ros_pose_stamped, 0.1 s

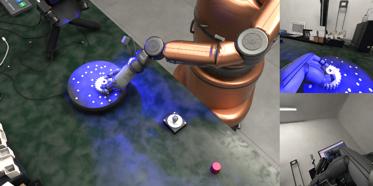R 407 -306 306, 89 45 9, 38 -83 42, 81, tips 13 -10 103, 18 89 104, 3 90 105, -11 90 102. L 697 -34 77, 50 -64 -58, -80 -61 -1, 15, tips 13 -21 105, 13 -61 105, 5 -36 63, -8 -34 56. Camera 955 530 900, -33 -45 -83, -78 62 -3
right_pose: {position: {x: 0.4066, y: -0.3056, z: 0.3062}, orientation: {x: -0.606, y: -0.294, z: -0.739, w: 0.015}}
right_gripper: {position: 0.0806}
right_thumb: {thumb_x: 0.0125, thumb_y: -0.0103, thumb_z: 0.1033}
right_index: {index_x: 0.0178, index_y: 0.0890, index_z: 0.1043}
right_middle: {middle_x: 0.0033, middle_y: 0.0896, middle_z: 0.1053}
right_ring: {ring_x: -0.0106, ring_y: 0.0899, ring_z: 0.1022}
left_pose: {position: {x: 0.6971, y: -0.0342, z: 0.0773}, orientation: {x: 0.796, y: -0.397, z: 0.412, w: 0.199}}
left_gripper: {position: 0.0150}
left_thumb: {thumb_x: 0.0128, thumb_y: -0.0209, thumb_z: 0.1047}
left_index: {index_x: 0.0130, index_y: -0.0606, index_z: 0.1050}
left_middle: {middle_x: 0.0052, middle_y: -0.0364, middle_z: 0.0628}
left_ring: {ring_x: -0.0085, ring_y: -0.0338, ring_z: 0.0559}

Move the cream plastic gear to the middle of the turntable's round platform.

right_pose: {position: {x: 0.4067, y: -0.3056, z: 0.3061}, orientation: {x: -0.606, y: -0.294, z: -0.739, w: 0.015}}
left_pose: {position: {x: 0.6971, y: -0.0341, z: 0.0773}, orientation: {x: 0.796, y: -0.397, z: 0.412, w: 0.198}}
left_gripper: {position: 0.0087}
left_thumb: {thumb_x: 0.0128, thumb_y: -0.0259, thumb_z: 0.1047}
left_index: {index_x: 0.0130, index_y: -0.0575, index_z: 0.1050}
left_middle: {middle_x: 0.0051, middle_y: -0.0364, middle_z: 0.0630}
left_ring: {ring_x: -0.0085, ring_y: -0.0338, ring_z: 0.0562}
